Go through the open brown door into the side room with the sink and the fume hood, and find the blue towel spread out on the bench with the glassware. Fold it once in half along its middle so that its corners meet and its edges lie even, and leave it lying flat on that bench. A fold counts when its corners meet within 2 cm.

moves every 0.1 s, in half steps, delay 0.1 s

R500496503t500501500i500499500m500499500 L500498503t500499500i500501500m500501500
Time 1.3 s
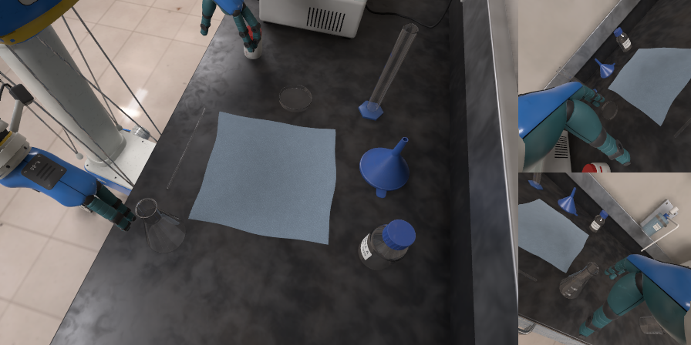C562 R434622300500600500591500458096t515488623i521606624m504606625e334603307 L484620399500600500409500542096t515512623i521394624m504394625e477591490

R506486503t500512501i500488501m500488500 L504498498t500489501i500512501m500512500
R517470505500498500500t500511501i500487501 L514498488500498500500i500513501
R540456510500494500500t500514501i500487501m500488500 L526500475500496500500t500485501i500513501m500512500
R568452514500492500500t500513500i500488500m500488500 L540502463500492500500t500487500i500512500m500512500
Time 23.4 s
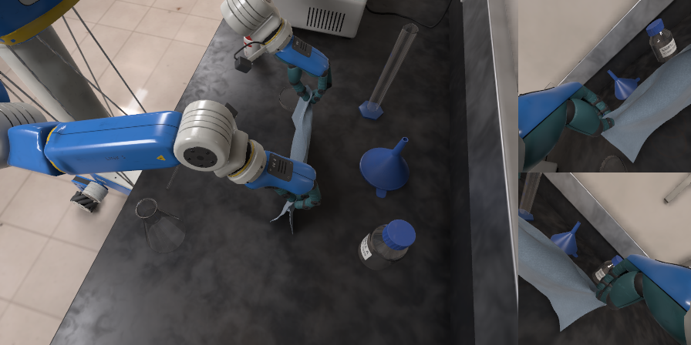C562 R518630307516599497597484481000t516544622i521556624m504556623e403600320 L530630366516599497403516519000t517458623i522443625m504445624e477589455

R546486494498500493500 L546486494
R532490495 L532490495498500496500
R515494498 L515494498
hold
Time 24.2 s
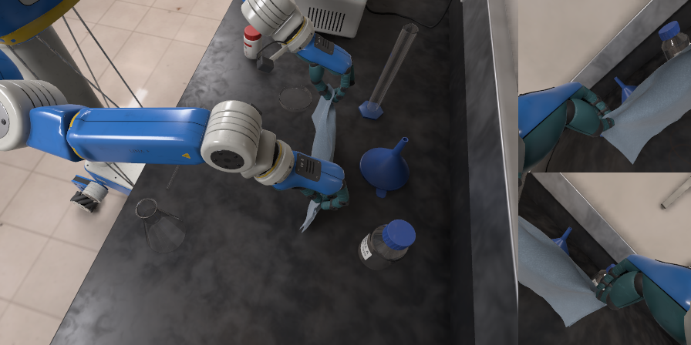C562 R527628305520598496596480482000t516544622i521556624m504556623e412594325 L539628365520598496404520519000t517457623i522443625m504445624e476586451

R490530505 L490530505
R478542507499500501500 L479544505501500501500
R466540510499502504500 L468540508500500503500
R445530512496502507500 L445532512502500507500
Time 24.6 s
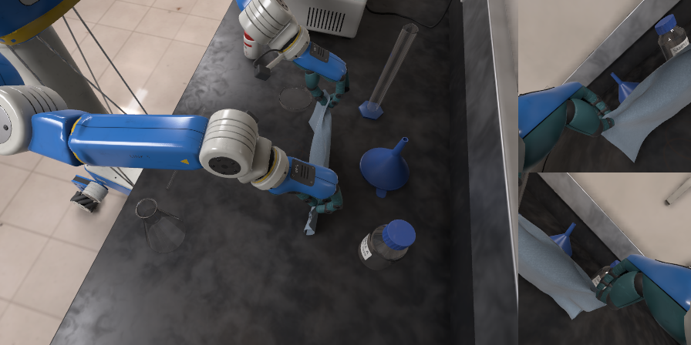C562 R525634305520598496596480482000t516544622i521556624m504556623e411596326 L537634365519598497404520519000t517457623i522443625m504445624e476589452

R430518517495502512500 L431518515502500510500e500516524
R419508517493500513500 L419508517502500510500
R417504519493500513500 L417504519500500511500
R419508517493500513500e444520472 L417510519502500513500
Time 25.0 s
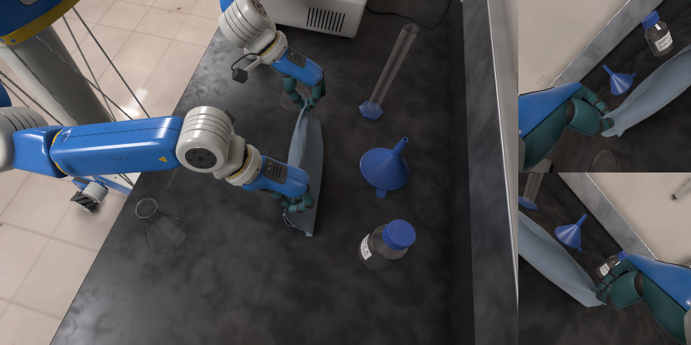C562 R512638308513599492597486481000t516544622i521556624m504556623e401603321 L524638367514599497403515519000t517457623i522443625m504445624e475593456

R422514520495502512500e447518475 L424514517503500511500
R427526517495502512500 L428526515503500511500
R433536514496500513500 L433534514502500510500
R438548514496500513500 L437548515502500510500
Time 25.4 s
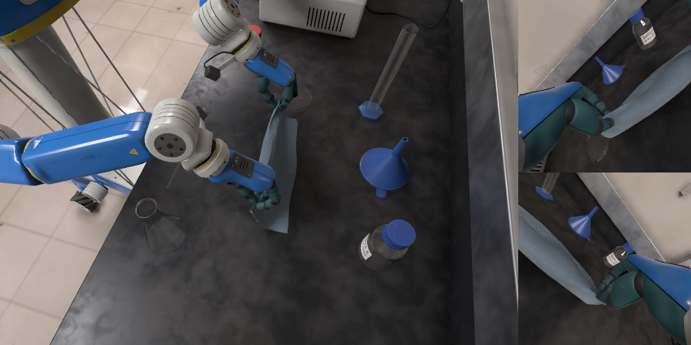C562 R497642311506599488598492481000t516544622i521556625m504556623e390608316 L510642370507600499402507519000t517457623i522443625m504445624e474597460

R444552513496500510500 L442552512502500507500e486528506
R448558515496500507500 L447558513503500508500
R454552512496500507500 L455552510502500507500
R464544510497500506500 L464544510500500506500
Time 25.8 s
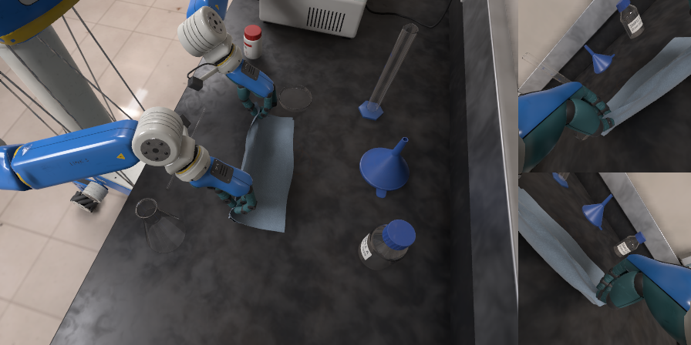C562 R487652313500599486598498481000t516544622i521556624m504556623e381612316 L499652373502600500402502519000t517458623i522443625m504445624e472603462

R475530507499500504500 L475530507500500503500
R487514505 L487516505
R494504503
hold
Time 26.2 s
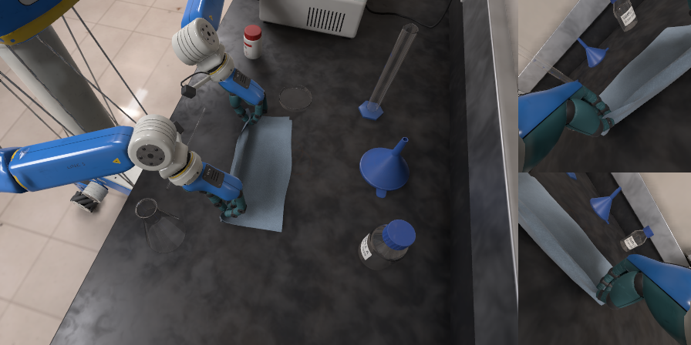C562 R483658313497599485598500481000t516544622i521556624m504556623e377615316 L495658373500600500402500519000t517458623i522443625m504446624e470607463

hold
L497496503
R496496504497500497500 L494496503500500497500
R489496506494500492500 L487494505497500492500
R480494506490502485500 L480494506495500485500
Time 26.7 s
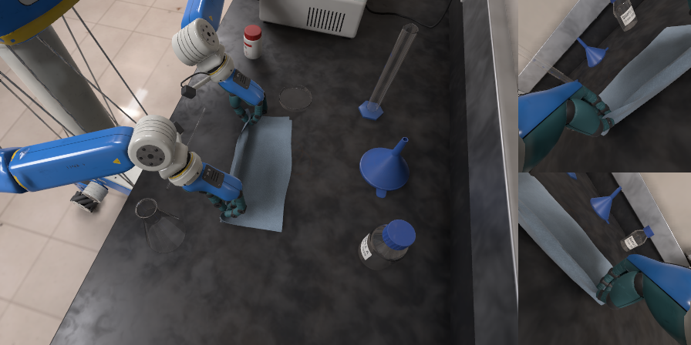C562 R483658313498599484598499481000t516544622i521556624m504556623e377615316 L495658373501600500402501519000t517458623i522443625m504446624e469607463

R472492507486502479500 L473492508495500479500
R469492510484502477500 L468492508496500475500
R468496511484502477500 L468496508495500473500
R472500510485502478500 L471500508496500475500e494508500
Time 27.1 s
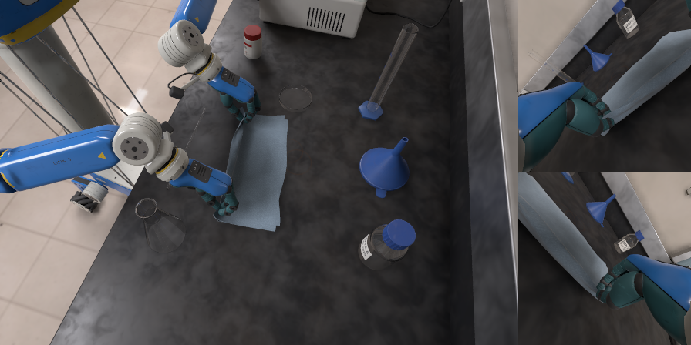C562 R479657314509597477597487481000t516544622i521556624m504556623e368619317 L491657374513599498403513519000t517457623i522443625m504445624e468609464

R478502507487502482500 L478502507496500480500
R485502505490500488500 L485500505497500486500
L492500503
hold
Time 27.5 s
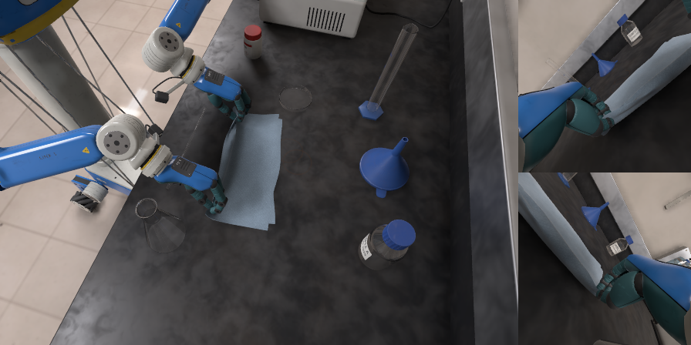C562 R475658315520593468595473482000t516544622i521556624m504556623e360623320 L487657375526596495405527518000t517457623i522443625m504445624e467610464

R500496503 L500498503
hold
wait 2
R503496503503500508500 L496498504498500493500
R507496501508500518500 L493498505498500485500
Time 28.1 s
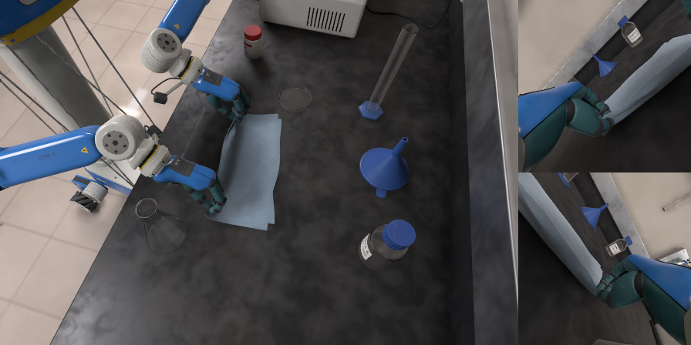C562 R475658315521592468595473482000t516544622i521556624m504556623e359623320 L487658375527596495406527518000t517457623i522443625m504445624e467611464

R511496500511500524500 L489498506496500480500
R513498501511500526500 L487498505496500477500
R513498501512500528500 L486498506495500476500
R513498501511500526500 L486500506496500477500
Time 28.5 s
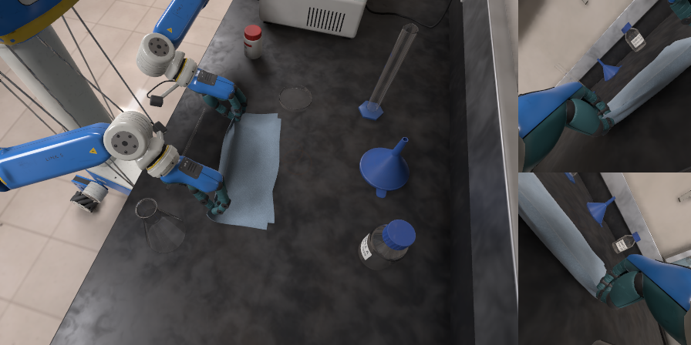C562 R476658315508596473597486481000t516544622i521556624m504556623e366620317 L486658375537593493409538518000t517457623i522443625m504445624e466612464

R510498501511500524500 L490500507496500480500
R507498501508498518500m500498500 L493500505497500486500
R504496501505500513500 L496498504498500490500
hold
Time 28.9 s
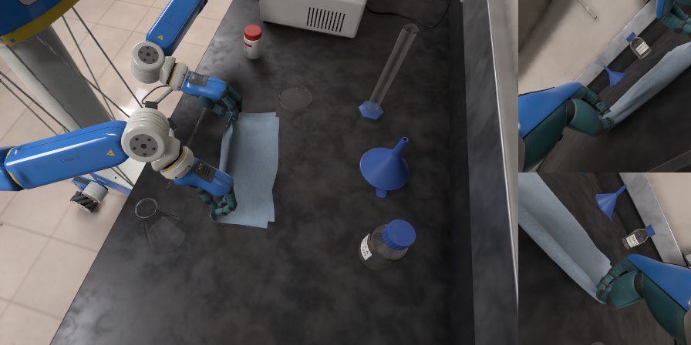C562 R478659315493598480598503481000t516545622i521556625m504556623e375616316 L485658376549587491415550517000t517457623i522443625m504445624e465614464

Ri499489496
Rm500498499
hold
R501492501500500497500t501512495 L504492501499500501500
R507482501 L511482500500500503500
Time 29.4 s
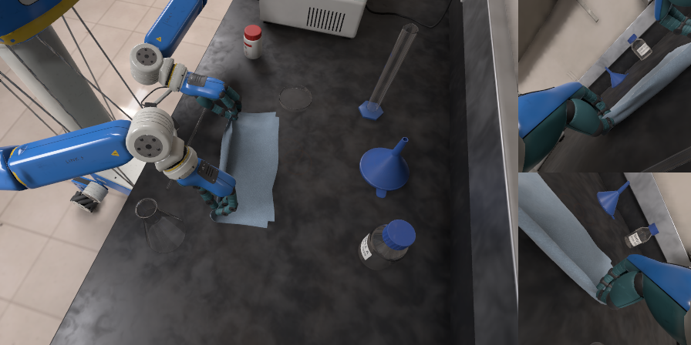C562 R478658315491598481598506481000t516544622i522556625m504555623e376615316 L484658376551586491416551517000t517457623i522443625m504445624e464614463

R514468499501498496500 L521468498500500506500e518478501
R521452498504498493500 L531456496502500507500e524470500
R531440493505500491500 L546444494502500510500e528462502
R541428491505500488500 L556432489502500513500e528458502
